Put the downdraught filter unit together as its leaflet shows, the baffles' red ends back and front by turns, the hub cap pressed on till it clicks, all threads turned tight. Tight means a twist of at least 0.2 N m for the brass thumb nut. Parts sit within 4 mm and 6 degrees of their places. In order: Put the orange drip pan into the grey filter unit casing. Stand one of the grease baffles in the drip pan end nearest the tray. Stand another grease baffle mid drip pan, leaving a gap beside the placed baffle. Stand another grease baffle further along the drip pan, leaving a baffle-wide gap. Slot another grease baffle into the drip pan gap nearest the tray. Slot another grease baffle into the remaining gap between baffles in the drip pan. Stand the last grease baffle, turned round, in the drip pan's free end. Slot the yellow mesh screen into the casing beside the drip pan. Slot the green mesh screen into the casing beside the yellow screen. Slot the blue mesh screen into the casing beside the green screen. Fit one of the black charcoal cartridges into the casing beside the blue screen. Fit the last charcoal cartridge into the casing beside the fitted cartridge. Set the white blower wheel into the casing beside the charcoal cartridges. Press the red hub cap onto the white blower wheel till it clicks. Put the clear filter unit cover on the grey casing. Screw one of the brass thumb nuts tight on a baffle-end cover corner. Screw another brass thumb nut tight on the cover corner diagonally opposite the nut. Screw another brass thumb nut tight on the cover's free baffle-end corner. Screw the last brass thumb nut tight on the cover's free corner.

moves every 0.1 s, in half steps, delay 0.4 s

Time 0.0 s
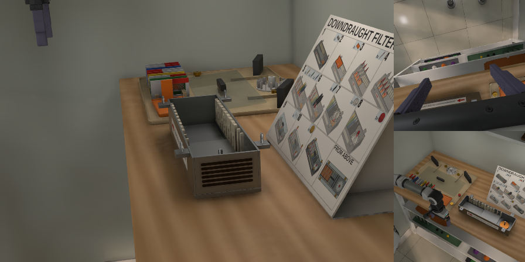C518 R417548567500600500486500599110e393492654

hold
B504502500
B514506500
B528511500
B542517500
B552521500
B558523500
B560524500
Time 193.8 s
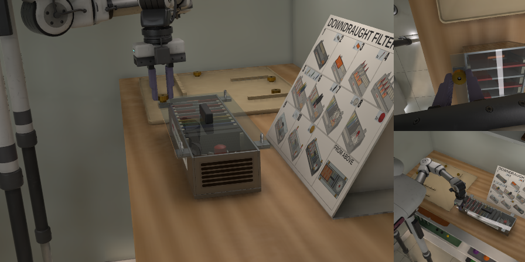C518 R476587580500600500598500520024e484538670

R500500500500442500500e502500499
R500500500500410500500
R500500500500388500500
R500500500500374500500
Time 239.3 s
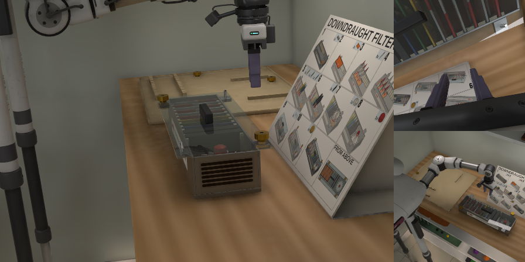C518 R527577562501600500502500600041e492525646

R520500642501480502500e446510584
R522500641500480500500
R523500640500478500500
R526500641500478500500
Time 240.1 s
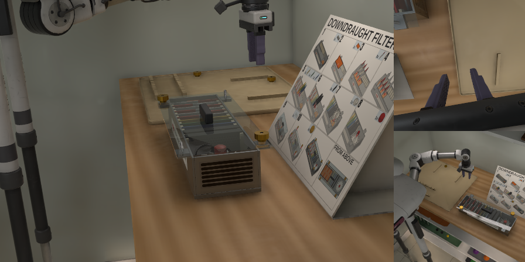C518 R535577619500600500473500596041e472527685

R532500639502480499500
R532504639500478500500
R533508636500478500500
R531518629502480499500
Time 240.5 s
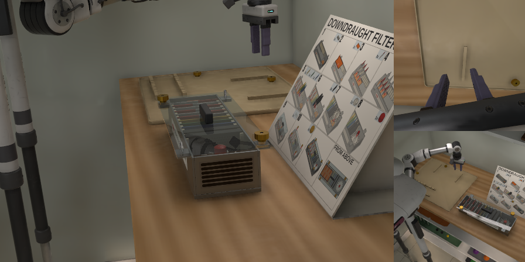C518 R541577647499600500458500591041e463527694

R528530616502482499500
R523548593
R518562569
R512566539
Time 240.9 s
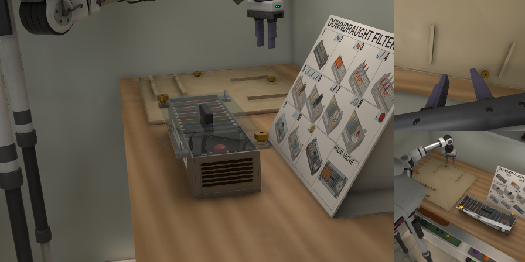C518 R547578675499600499445500584041e460528696

R507558519
R503538505502500499500
hold
hold
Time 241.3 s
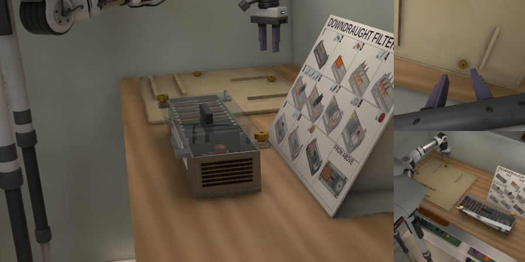C518 R552586695499600499439500579041e462533695

R502500499
hold
hold
hold
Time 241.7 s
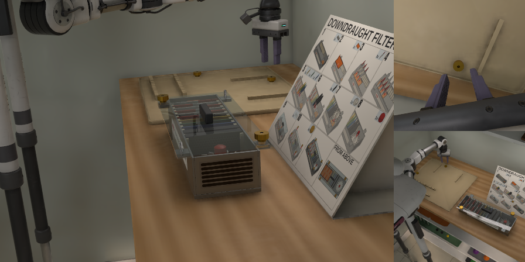C518 R553595697500600500439500579041e462536695

R499516498
R499532498
R499550498
R499556498
R499552498
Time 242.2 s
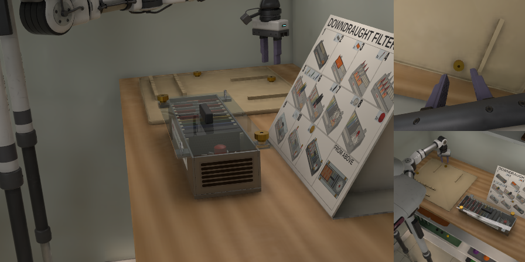C518 R553595697500600500439500579041e463536695

R500538500
R500520500
hold
hold
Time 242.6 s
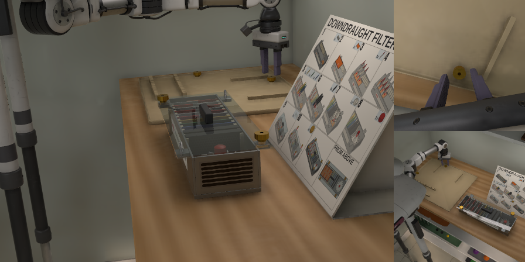C518 R553605697500600500439500579041e463541695

hold
R500500500500502500460
hold
R500500500500500500500
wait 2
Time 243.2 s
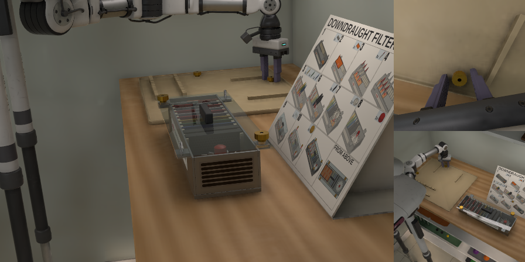C518 R553608697500600500439500579041e462543695

hold
R500492500
R500480500
R500458500
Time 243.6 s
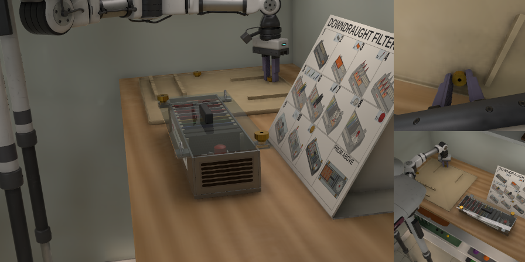C518 R553608697500600500439500579024e462543695

R500434500
R499416498
R498408492
R491414477500496500500
R485422455500488500500
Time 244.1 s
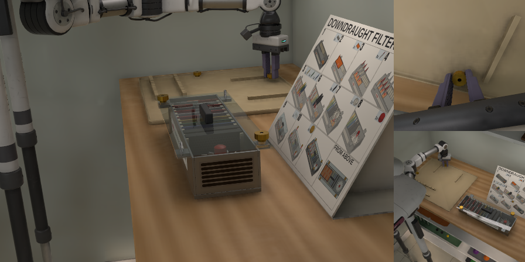C518 R553605697500600500439500579024e462541695

R475442427498476501500
R466468397498466501500e479488512
R457490379498458501500e484498512
R455498371498454501500e488498507
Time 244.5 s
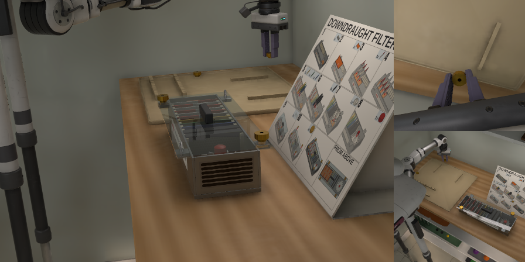C518 R552587695500600500438500579024e461532696

R454500369498454501500e500496500
R453502367498454501500
R455500366498454501500
R455502366498454501500
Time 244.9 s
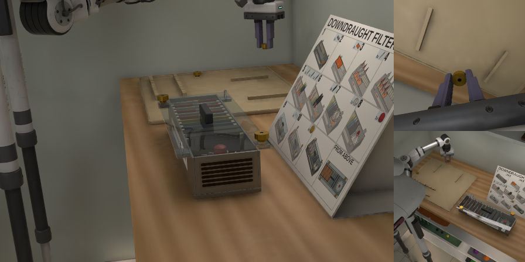C518 R546580677500600500423500564024e458529698

R455500366500454500500
R453502367500454500500
R453500367497454499500
R456500368497454499500
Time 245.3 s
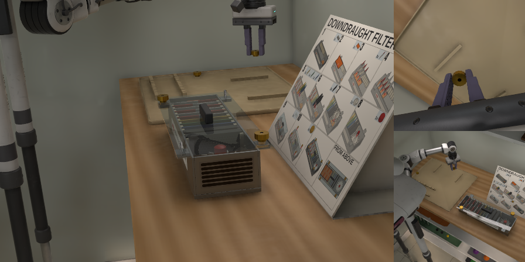C518 R536579651500600500407500536024e459527697

R456500368497454499500
R453500367498454501500
R455500375498456501500
R460502387500460500500
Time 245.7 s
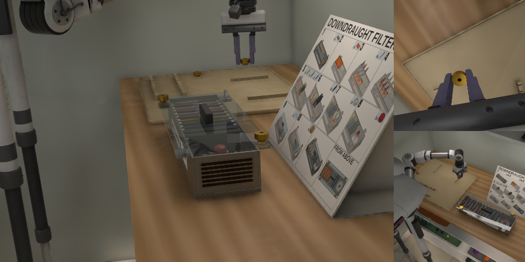C518 R527579624500600501400500505024e465524691

R470510411500470500500
R479516442
R490516471
R497510490497500499500
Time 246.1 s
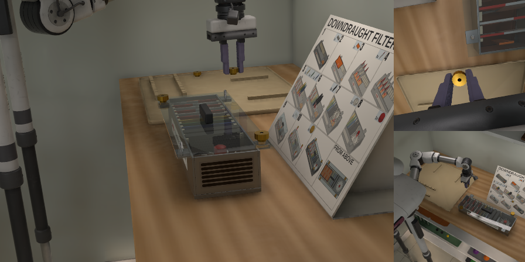C518 R517579598500600500403500474024e476521679

R501506497
hold
hold
hold
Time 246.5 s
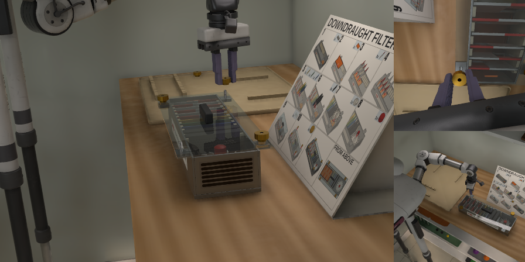C518 R512582585500600500408500462024e482520670

R498502501
R498506501
R497510499
R500512500
R500512500
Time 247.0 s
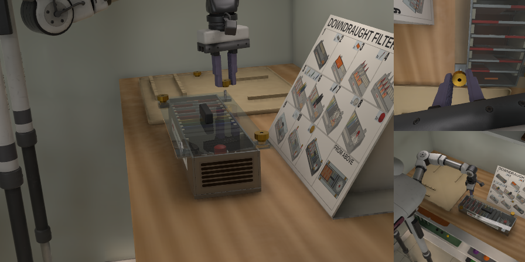C518 R512583585500600499408500462024e482521670

R500512500
R500512500
R500512500
R500512500
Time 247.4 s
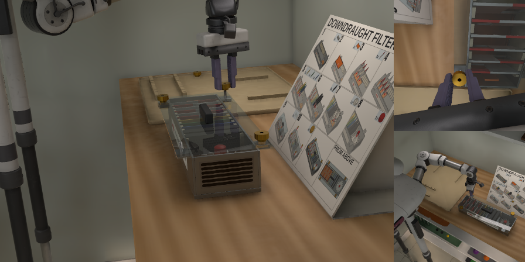C518 R512585585500600500408500462024e482521671

R500508500
R500504500
hold
hold
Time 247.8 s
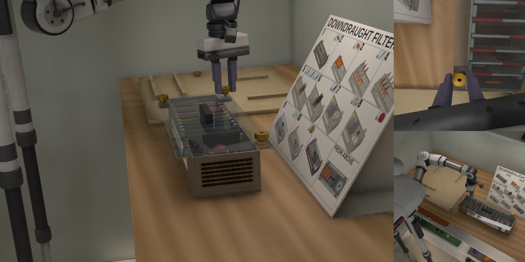C518 R512587585500600500408500462024e482523671

R500504500500526500500
R500504500502558499500
R500504500502590499500
R500504500502608499500
R501504502500618500500e503524501
R501504502500622500500
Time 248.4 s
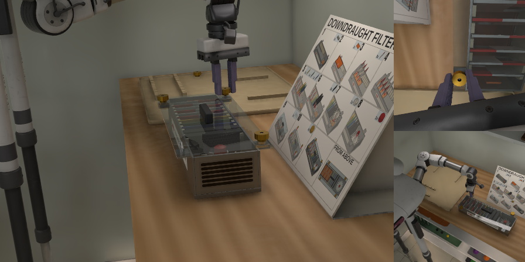C518 R512588585500600499406500466024e482523671

R501504502502622499500
R503504501502622499500
R503504501502620499500
R503504501500620500500
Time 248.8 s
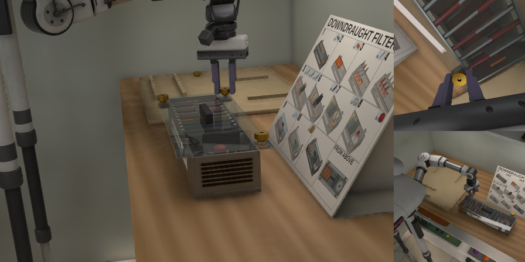C518 R512588585500600500406500534024e482526671

R503504501502622499500
R503504501502622499500
R502504499502622499500
R503504498500618500500
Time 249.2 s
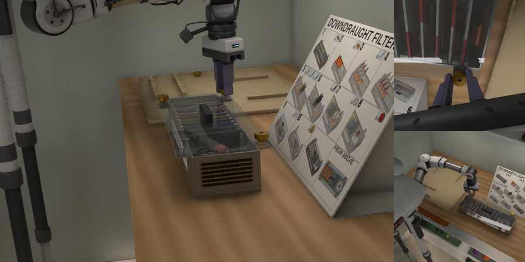C518 R512588585500600500462500592024e483529671

R503504498500604500500
R503504498500582500510e502512499
R503504498500548500500
hold
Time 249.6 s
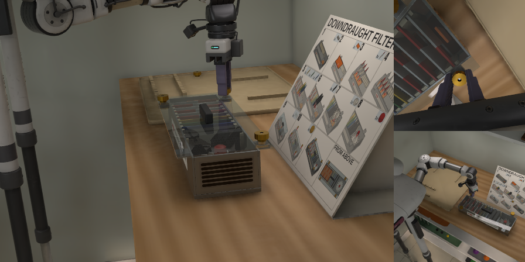C518 R512588585500600500543500591024e483531671

hold
R497500499499496498500
R498500501499474498500
R500500500500444500500
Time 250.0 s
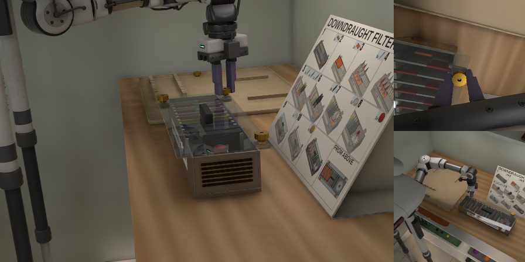C518 R512588585499600500585501553030e483533671

R500500500500410500500
R500500500500390500500
R500500500500378500500e500494500
R500500500498376501500
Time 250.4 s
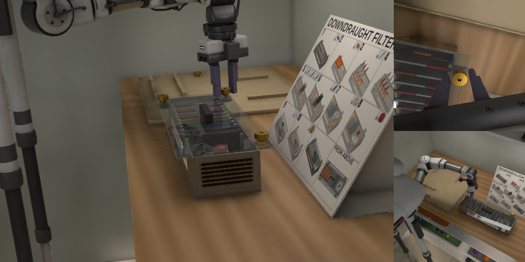C518 R512588585500600499582500557034e483533671

R500500500498376501500
R500500500500376500500
R500498500500374500500
R500500500500374500500
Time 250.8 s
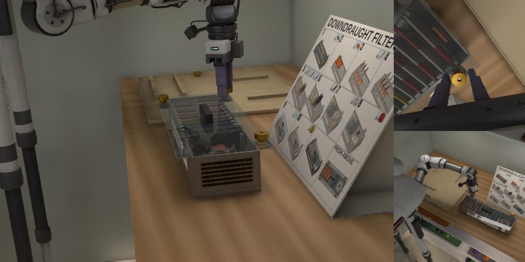C518 R512588585500600500525500597034e483531671

R500500500498376501500
R500500500498376501500
R500500500500376500500
R500500500500376500500
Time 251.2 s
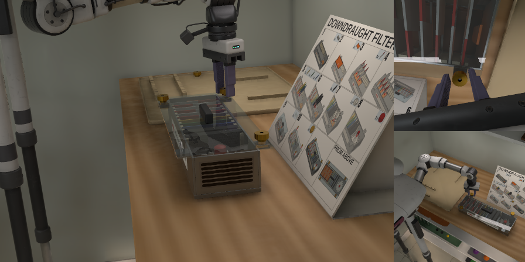C518 R512588585500600500443500582034e483528671

R500500500499376498500e497488499
R500500500499374498500
R500500500500374500500
R500500500498376501500
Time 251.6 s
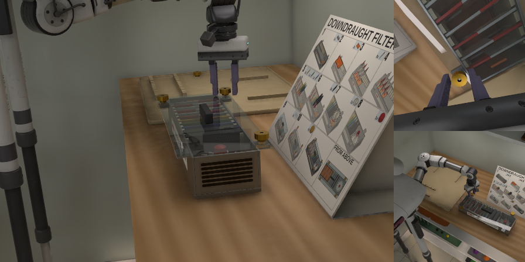C518 R512588585500600500400500510034e482525670

R500500500498376501500
R500500500500376500500
R500500500500376500500
R500500500500376500500
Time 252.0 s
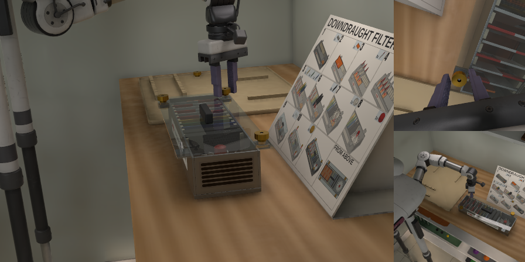C518 R512588585500600500428500431034e482522670

R500500500499374498500
R500500500500374500500e497480495
R500500500498376501500
R500500500498380501500
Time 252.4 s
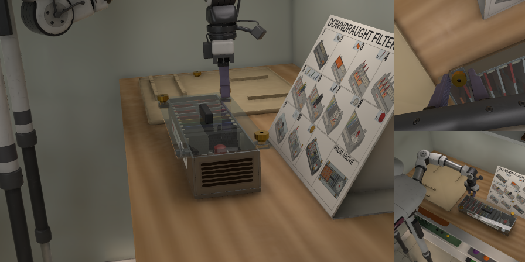C518 R512588585500600500506500400034e481517669

R500498500500396500500
R500498500500418500466
R502500499500454500500
R500502500500482500500
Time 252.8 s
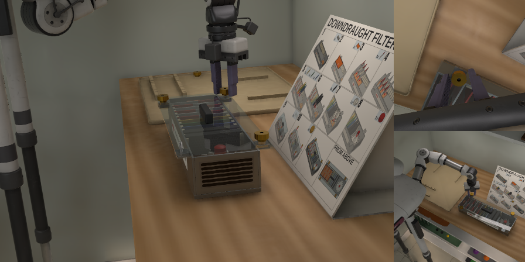C518 R512588585500600500580500440034e480513668

R500500500
hold
hold
hold
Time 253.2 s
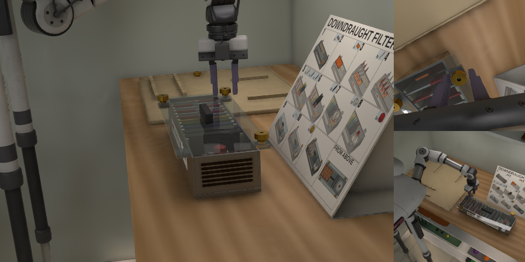C518 R512588585500600500600500493034e480508667

hold
R500500500500528500500
R500500500500558500500
R500500500500590500500
R502500499500610500500
R502500499500622500500
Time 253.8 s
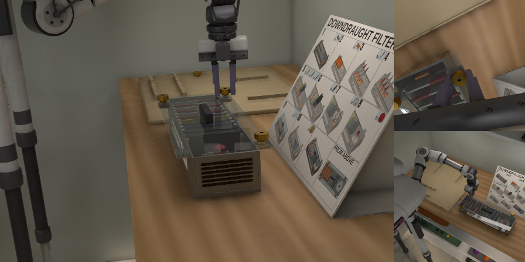C518 R512588585500600500600500494025e480508667

R502500499500624500500
R502500499501624497500
R502500499499624498500e506532506
R502500499500624500500
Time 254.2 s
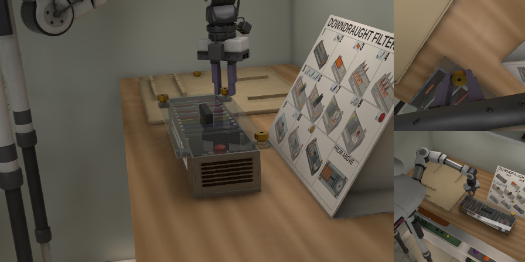C518 R512588585500600500582500443025e480512668

R502500499500624500500
R502500499500624500500
R502500499499624498500
R502498499499624498500
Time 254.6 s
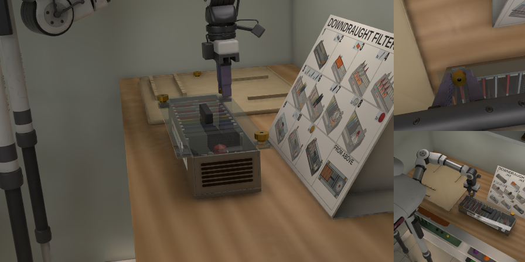C518 R512588585500600500510500401025e481517670

R502498499500624500500
R501498497502624499500
R501498497502624499500
R501498497500624500500
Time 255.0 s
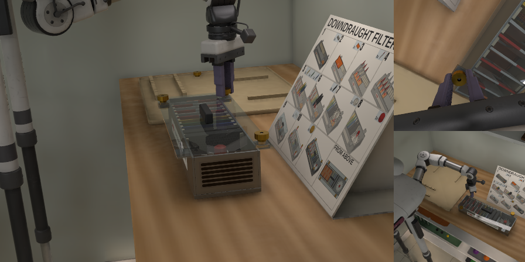C518 R512588585500600500431500427025e482522670

R501498497500624500500
R501498497500624500500
R501498497500624500500e503522501
R501498497500624500500
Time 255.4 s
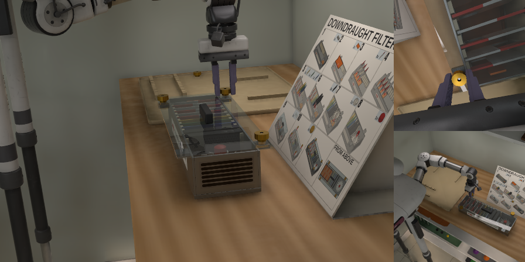C518 R512588585500600500400500504025e482525671

R499498498500624500500
R499498498500624500500
R499498498500624500500
R499498498500624500500
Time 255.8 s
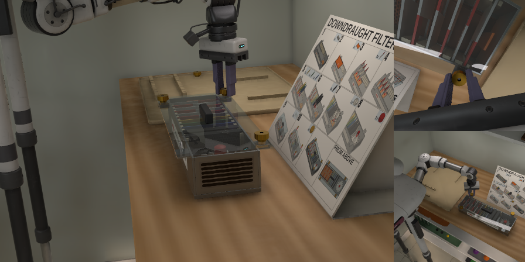C518 R512588585500600500438500578025e483528671

R499498498502620499500
R500498500502604499500
R500498500500582500510
R500498500500546500500
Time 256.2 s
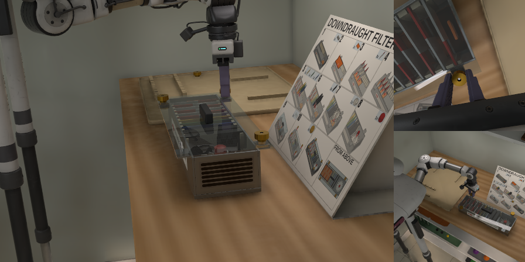C518 R512588585500600500518500598025e483531671

R500498500500518500500
hold
hold
hold
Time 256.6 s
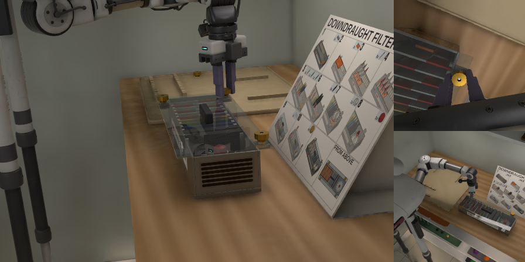C518 R512588585500600500579500561025e483533671

R500500500500496500500
R500500500500472500500
R500500500500442500500
R500500500500410500500e500498500
R500500500500390500500
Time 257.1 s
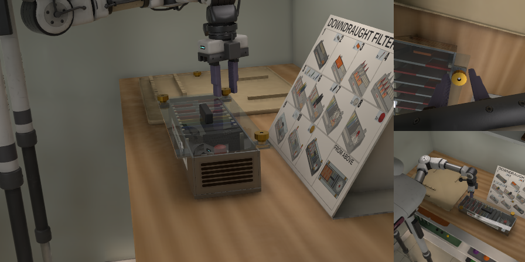C518 R512588585500600500584500555035e483533671

R500500500500378500500
R500500500500376500500
R500500500498376501500
R500500500498376501500
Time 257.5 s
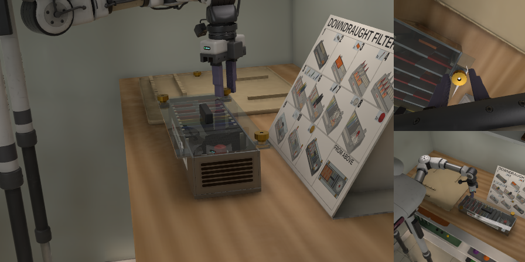C518 R512588585500600500559500581035e483532671

R500500500500376500500
R500500500500376500500
R500500500500374500500
R500500500497374499500e499492498
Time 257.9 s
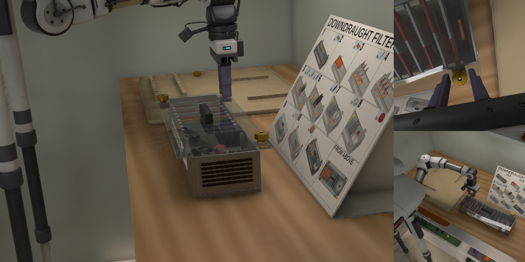C518 R512588585500600500479500598035e483530671

R500500500499376498500
R500500500500376500500
R500500500498376501500
R500500500498376501500
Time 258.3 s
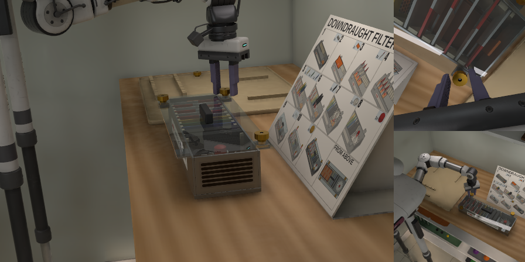C518 R512588585500600500412500547035e483527671

R498500501500376500500
R500498500500374500500
R500500500499374498500
R500500500499376498500
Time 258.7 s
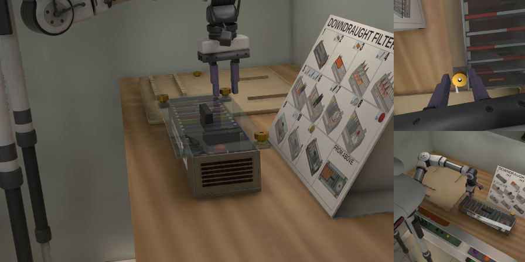C518 R512588585500600500407500464035e482524670

R500500500500376500500
R500498500498376501500e497482495
R500500500498376501500
R500500500498376501500
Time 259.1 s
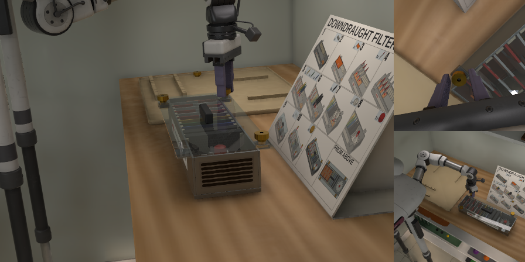C518 R512588585500600500467500406035e482520670

R502500499500376500500
R500500500500378500500
R500500500500394500500
R500500500500418500465
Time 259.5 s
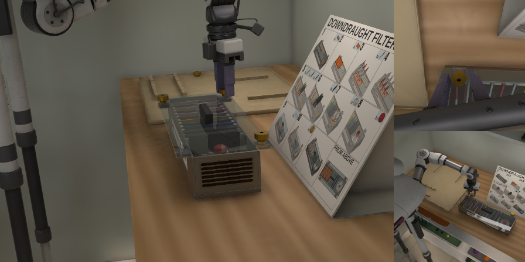C518 R512588585500600500550500413035e481516669

R500500500500454500500
R500500500500482500500
hold
hold
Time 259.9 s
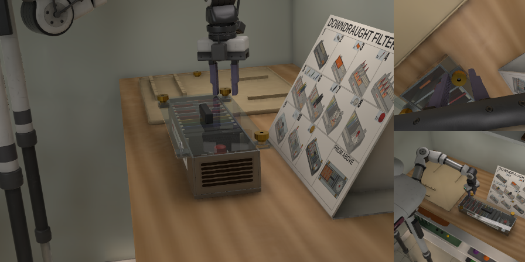C518 R512588585500600500597500478035e480510667

hold
hold
hold
R500500500500528500500e503514505
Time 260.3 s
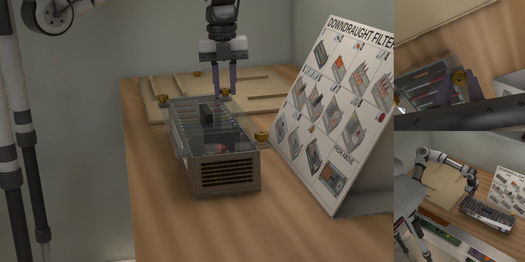C518 R512588585500600500600500498025e480508667

R500500500500560500500
R500500500500592500500
R502500499500610500500
R502500499500622500500
R502500499500624500500
R502500499500624500500
